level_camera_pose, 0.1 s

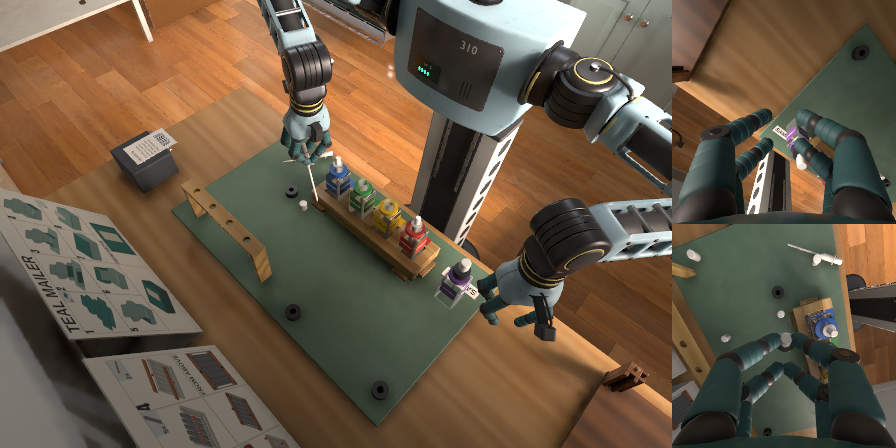R -58 631 612, -6 99 10, 88 0 47, 8, tips 18 -10 131, 19 14 131, -19 6 131, -19 -7 131. L 278 632 267, 1 100 0, -100 1 8, 24, tips 18 20 131, 19 -20 131, -19 -20 131, -19 20 131. Base. Camera 1659, 0 83 56, 100 -1 0
R485658403494599510588500547008t500500500i500500500m500500500r500500500 L569658317501600500400501508024t500500500i500500500m500500500r500500500 B500500500

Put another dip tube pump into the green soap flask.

R503648399480591537588500548000t500503499i500495498m500496499r500503499 L570658317500600500400500508023i500501500r500499500
